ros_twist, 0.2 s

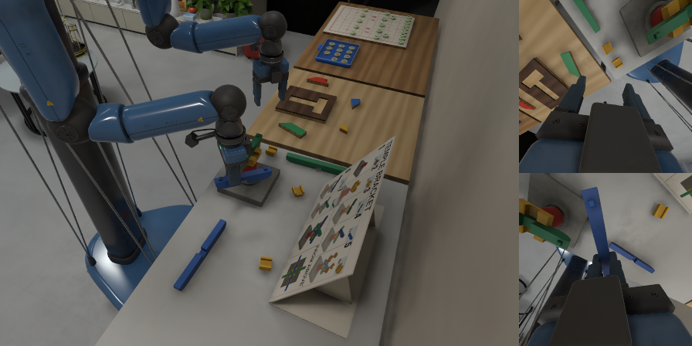R 396 -107 178, 1 0 -100, 51 -86 1, 17. L 421 217 205, 0 0 -100, -82 -57 0, 70. Base. Camera 590 -707 842, -14 68 -72, 97 22 2

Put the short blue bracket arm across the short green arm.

right_twist: {linear: {x: -0.051, y: 0.150, z: 0.092}, angular: {x: -0.02, y: 0.04, z: -0.70}}
right_gripper: {position: 0.008}
left_twist: {linear: {x: 0.000, y: 0.000, z: 0.000}, angular: {x: 0.00, y: 0.00, z: 0.00}}
left_gripper: {position: 0.070}
cmd_vel: {linear: {x: 0.000, y: 0.000}, angular: {z: 0.00}}
